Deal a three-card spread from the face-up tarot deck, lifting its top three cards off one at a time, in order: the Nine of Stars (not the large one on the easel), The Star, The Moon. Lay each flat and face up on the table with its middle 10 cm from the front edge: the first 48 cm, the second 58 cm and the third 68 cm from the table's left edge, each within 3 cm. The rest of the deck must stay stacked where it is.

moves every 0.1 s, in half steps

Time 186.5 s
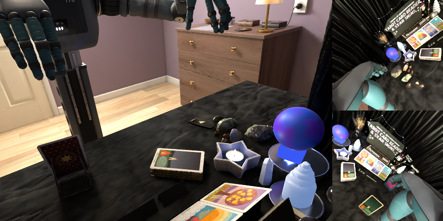C527 R448523349500600500557500418096t515488623i521606624m504606625r487607622l472604602e370497366 L526521412500600500443500582096t515512623i521394624m504394625r487393622l472396602e515513485

R498500501 L498498501
R498504501 L498504501
R497516503e503518500 L496516501e499518496
R497532503e502534499 L497532503e500532497
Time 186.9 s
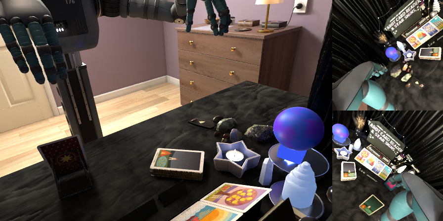C527 R448526349500600500557500418096t515488623i521606624m504606625r487607622l472604602e370498366 L526523412500600500443500582096t515512623i521394624m504394625r487393622l472396602e515515485

R497544500e502544499 L498544501e500544497
R497550500e500548500 L498550501e499548498
R498548501e500546500 L497546500e499544498
R498538501e503540500 L498538501e500538497
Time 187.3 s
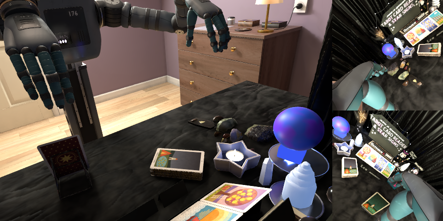C527 R448536349500600500557500418096t515488623i521606624m504606625r487607622l472604602e370508366 L526534412500600500443500582096t515512623i521394624m504394625r487393622l472396602e515525486

R497536503e503540500 L497536503e500540497
R497536503e503540500 L497536503e500540494
R498538501e503542500 L498538501e500542494
R497534500e506540500 L498534501e501542492
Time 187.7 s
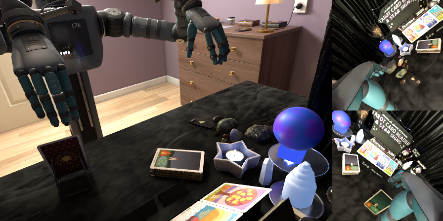C527 R448544349500600500557500418096t515488623i521606624m504606625r487607622l472604602e370517366 L526541413500600500443500582096t515512623i521394624m504394625r487393622l472396602e515533486

R498522501e506530500 L497522500e499530490
hold
hold
hold
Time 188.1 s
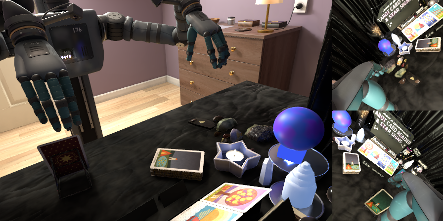C527 R448546349500600500557500418096t515488623i521606624m504606625r487607622l472604602e370520366 L526544412500600500443500582096t515512623i521394624m504394625r487393622l472396602e515537485

hold
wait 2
Ri501500500r500495501
Rm501500500r500472499l501485506
Ri502500500m502500500r501441477l505454502
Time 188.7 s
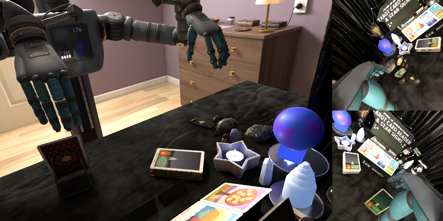C527 R448547349500600500557500418096t515488623i522605624m504606625r487596623l472600604e370521366 L526544412500600500443500582096t515512623i521394624m504394625r487393622l472396602e515537485

Rr502443452l507438477
Rr504470449l505456453
Rl502485461
Rl501500480
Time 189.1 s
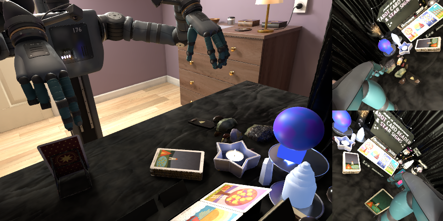C527 R448547349500600500557500418096t515488623i523605624m506606625r490540571l478538571e370521366 L526544412500600500443500582096t515512623i521394624m504394625r487393622l472396602e515537485

hold
R507498502497496503500t500504501i500493501m500496500r500500499l501500497 L499498508
R527494504488488508500t500510501i500487501m500490500 L508492525
R544490505479480512500t500511501i500486500m500488500 L516484544
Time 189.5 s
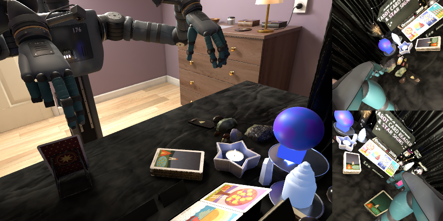C527 R450546349498600498559500419096t515490624i523600625m506604625r490540566l479539560e373520366 L526544413500600500443500582096t515512623i521394624m504394625r487393622l472396602e515537487

R552488506476476515500t500513500i501489500m500488500 L523476564
R552488503476476515500t500512500i501488500m500488500 L529472578
R551488504476476515500t500512500i500494500m501488500 L531470583
R551490504476476515500t500506500i500495500m501494500 L530470582
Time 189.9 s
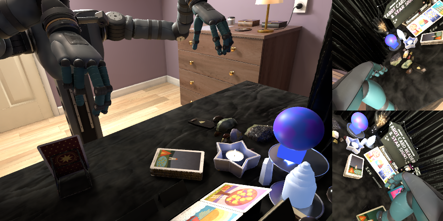C527 R461544349488597480573494432063t515507624i524583625m506587625r490540566l479539560e385516368 L532539428500600500443500582096t515512623i521394624m504394625r487393622l472396602e514533501

R552492503476474515500t500504500i500497500m500495500 L526470577
R552496503478474514500t500501500i500499500m500499500 L522474566
R552502503478476514500t501514499i499493500m500493499r500500498l500500499 L516482550
R555510503476476515500t500503500i500499500m500498500r500499500l501500500 L509490532
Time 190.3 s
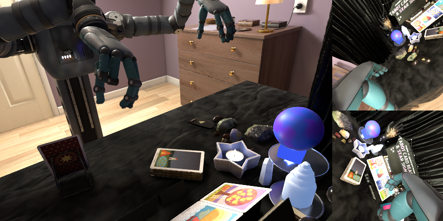C527 R475543348482589458586494450049t515515624i524579625m506580625r490540565l479539559e396513371 L539533445500600500443500582096t515512623i521394624m504394625r487393622l472396602e511527513

R559520505476476515500r500500501l500500501 L503496513
R564532504478476514500t499495500r500500501l500500501 L498498504
R568552503478474514500e558512532
R568566503478476514500e559522536
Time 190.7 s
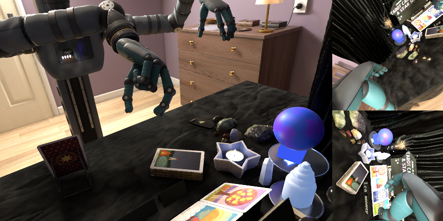C527 R489550348481578440595498468050t515515624i524579625m506579625r490540566l479539560e408514377 L539532446500600500443500582096t515512623i521394624m504394625r487393622l472396602e510526514

R561570501482480510500e557540536
R548572501487486506500e550548534
R533568498493492504500e536546530 Le500498500
R521560498
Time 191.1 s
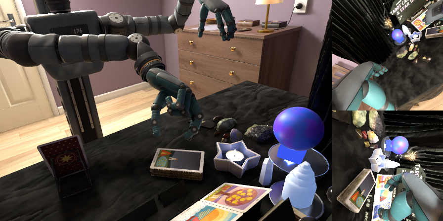C527 R501565348483570430598502478050t515514624i524579625m506579625r490540566l479539560e419523384 L539532446500600500443500582096t515512623i521394624m504394625r487393622l472396602e510527514

R513554500499498498500
R508544501
R503522500
hold
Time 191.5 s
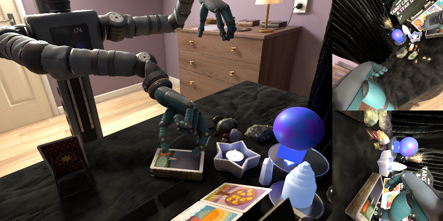C527 R504574347484569430598502479050t515514624i524579625m506579625r490540566l479539560e422528387 L539532446500600500443500582096t515512623i521394624m504394625r487393622l472396602e510526514

hold
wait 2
R496498501
R493498501 L496500501
hold
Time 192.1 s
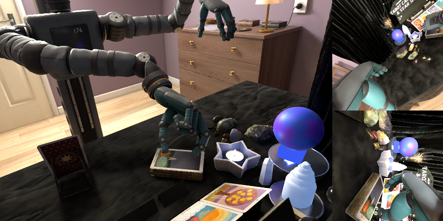C527 R504574347484569430598502479050t515514624i524579625m506579625r490540566l479539560e421528387 L539532446500600500443500582096t515512623i521394624m504394625r487393622l472396602e510526515

hold
hold
R505504503
R515510506
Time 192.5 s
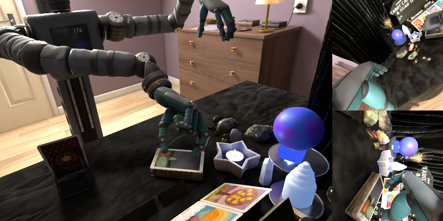C527 R504574347484569430598502479050t515514624i524579625m506579625r490540566l479539560e422528388 L539532446500600500443500582096t515512623i521394624m504394625r487393622l472396602e510526515

R512512505
R505508503
R498504501
L496498501
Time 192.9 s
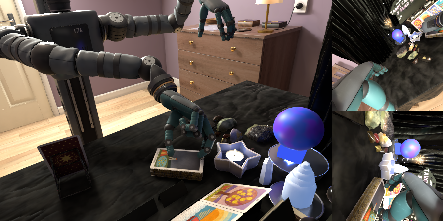C527 R507576348484569430598502479050t515514624i524579625m506579625r490540566l479539560e425529391 L539532446500600500443500582096t515512623i521394624m504394625r487393622l472396602e510526515

hold
hold
R496500501
hold
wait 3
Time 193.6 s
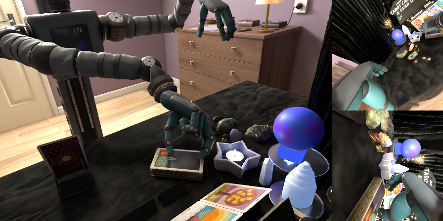C527 R507576348484569430598502479050t515514624i524579625m506579625r490540566l479539560e425530391 L539532446500600500443500582096t515512623i521394624m504394625r487393622l472396602e510526515

R496500501
hold
hold
hold
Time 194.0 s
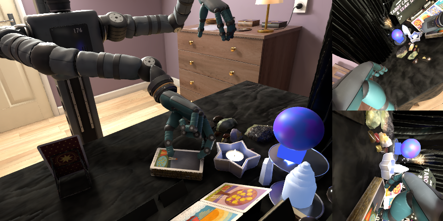C527 R507576348484569430598502479050t515514624i524579625m506579625r490540566l479539560e425530391 L539532446500600500443500582096t515512623i521394624m504394625r487393622l472396602e510526515

R496500501
hold
hold
hold
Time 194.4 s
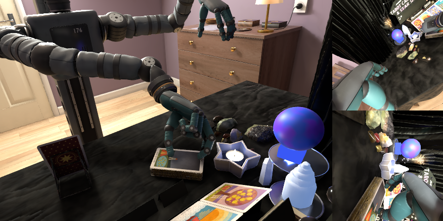C527 R507577348484569430598502479050t515514624i524579625m506579625r490540566l479539560e425530391 L539532446500600500443500582096t515512623i521394624m504394625r487393622l472396602e510526515

hold
hold
hold
hold
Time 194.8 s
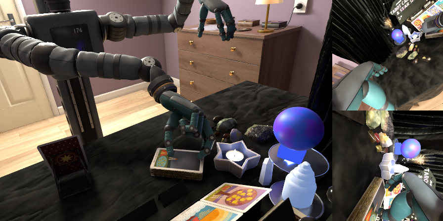C527 R507577348484569430598502479050t515514624i524579625m506579625r490540566l479539560e425530391 L539532446500600500443500582096t515512623i521394624m504394625r487393622l472396602e510526515

hold
R496496501t500498500i500503500m500503500
R496494501t500492500i500509500m500508500
Ri500509500
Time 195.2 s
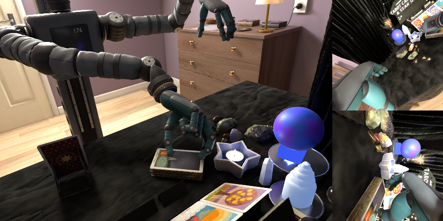C527 R507576348484569430598502479056t515511624i524583625m506583625r490540566l479539560e425529391 L539532446500600500443500582096t515512623i521394624m504394625r487393622l472396602e510526515

Ri500505500
R496500501i500501500
R496502501i500499500
hold
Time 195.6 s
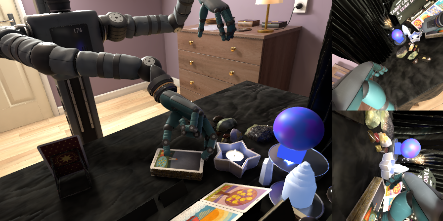C527 R507576348484569430598502479066t515506624i524588625m506587625r490540566l479539560e425530391 L539532446500600500443500582096t515512623i521394624m504394625r487393622l472396602e510526515

hold
hold
R496496501
R496494501
R496496501
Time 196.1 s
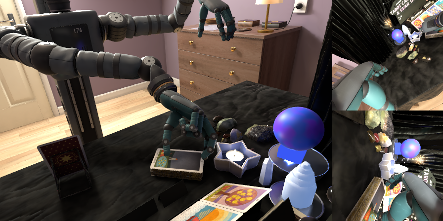C527 R507576348484569430598502479066t515506624i524587625m506587625r490540566l479539560e425529391 L539532446500600500443500582096t515512623i521394624m504394625r487393622l472396602e510526515

R496500501
hold
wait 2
Rt500506500i500495500m500495500
hold
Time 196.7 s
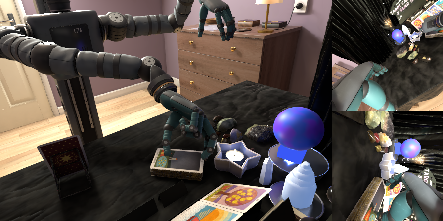C527 R507576348484569430598502479065t515506624i524587625m506587625r490540566l479539560e425529391 L539532446500600500443500582096t515512623i521394624m504394625r487393622l472396602e510526515

Rt500506500i500495500m500495500
Rt500505500i500495500m500495500
Rt500505500i500497500m500497500l500500499
Rt501518498i499491499m500491498r500500498l500500498
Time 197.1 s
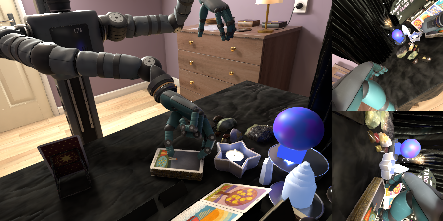C527 R507576348484569430598502479049t515515624i524579625m506579625r490540566l479539560e425529391 L539532446500600500443500582096t515512623i521394624m504394625r487393622l472396602e510526515

Rt500502500i500499500m500498500r499500500l500500499
Rt500496500m500501500r500500501l500500501
Rm500503501r500500501
hold
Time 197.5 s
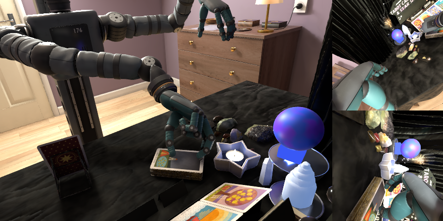C527 R507576348484569430598502479046t515517624i523578625m506578625r490540566l478539560e425529391 L539532446500600500443500582096t515512623i521394624m504394625r487393622l472396602e510526515

hold
Rt500497501i500502500m500503500
R496496501t500492501i500508500m500508500
Rt500491500i500509500m500509500
Ri500506500
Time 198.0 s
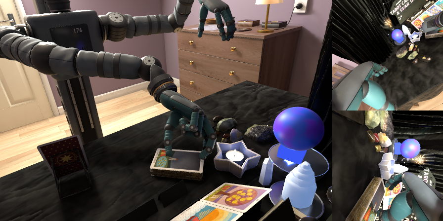C527 R507576348484569430598502479061t515509625i523585625m506585625r490540566l478539560e425529391 L539532446500600500443500582096t515512623i521394624m504394625r487393622l472396602e510526515

R494500502
R494502502
hold
hold
